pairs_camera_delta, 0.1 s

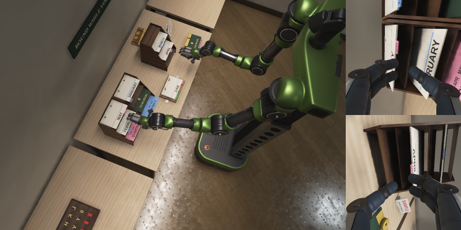R 65 -449 1869, -88 -18 45, -33 -46 -82, 18, tips 0 -18 145, 12 17 146, -12 17 147. L -253 22 1564, -87 -18 45, 33 46 82, 18, tips 0 18 146, 12 -17 147, -12 -16 146. Base. Camera 1723, 7 -35 -94

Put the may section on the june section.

R: position x=+0 y=+0 z=+0 grip=+1 thumb thumb_x=+0 thumb_y=+0 thumb_z=+0 index index_x=+0 index_y=+0 index_z=+0 middle middle_x=+0 middle_y=+1 middle_z=+0 | L: position x=-30 y=+0 z=-3 rotation rx=-0.2 ry=+0.0 rz=-0.2 grip=+1 thumb thumb_x=+0 thumb_y=+1 thumb_z=+0 index index_x=+0 index_y=+0 index_z=+0 middle middle_x=+0 middle_y=+0 middle_z=+0 | base forward=+0 left=+0 turn_left=+0.0
